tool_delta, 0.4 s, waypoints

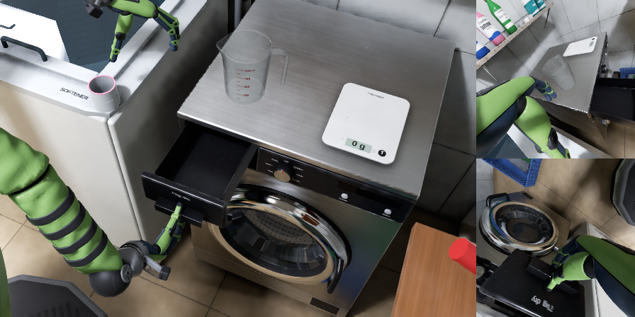R -117 947 553, 40 0 92, 0 100 0, 14, tips 15 30 148, 23 60 144, 6 58 143. L -196 703 827, 0 100 0, -93 0 -37, 118, tips 15 27 141, 23 -110 144, 6 -110 144. Camera 1712, 2 80 60, 100 -2 0

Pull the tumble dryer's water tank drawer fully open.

R501500480500500500486t503519498i498482493m500495497 L500500500500500500500
